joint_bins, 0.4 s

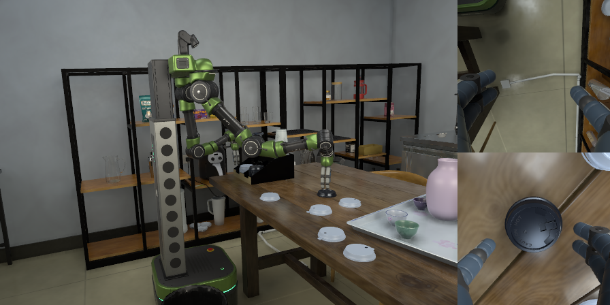R joints 39 36 66 40 -97 101, 593 -542 822, 0 0 -100, -68 -73 0, 93, tips 0 -56 146, 12 55 146, -12 54 147. L joints 16 -1 113 -36 -91 -123, 444 389 784, 0 0 -100, 17 98 0, 88, tips 0 53 146, 12 -52 147, -12 -52 147. Torso joints 549. Base. Camera -363 -1942 1276, 31 94 -17, 95 -32 -5

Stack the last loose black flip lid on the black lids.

128 127 115 127 139 119 197 128 128 128 128 128 128 128 128 128 128 128 128 128 128 128 179 128 128 128 128 128 128 128 128 128 128 128 128 128
